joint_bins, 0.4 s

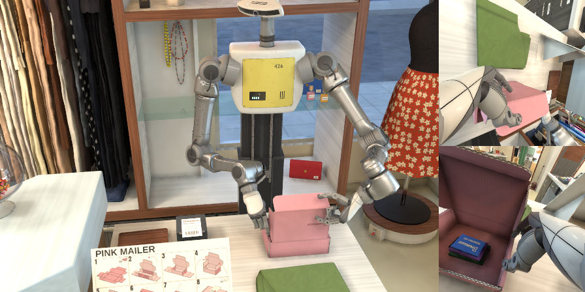R joints 4 13 -40 110 -2 -66 53, 512 -42 92, -1 34 -94, 100 -1 -1, 36, tips 13 15 134, 16 88 136, 6 47 80, -11 43 72. L joints 32 32 -20 86 89 -88 74, 593 132 230, -52 -84 -14, -47 14 87, 37, tips 13 -14 134, 16 -88 135, 7 -47 81, -11 -44 71. Torso joints 921. Base. Camera 1850 -230 1118, -89 1 -45, 2 100 -3

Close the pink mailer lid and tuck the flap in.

128 128 128 128 128 128 128 53 128 128 128 128 127 127 128 128 128 128 128 128 120 130 126 141 127 129 136 92 128 128 128 128 128 128 128 128 128 128 128 128 128 128 128 128
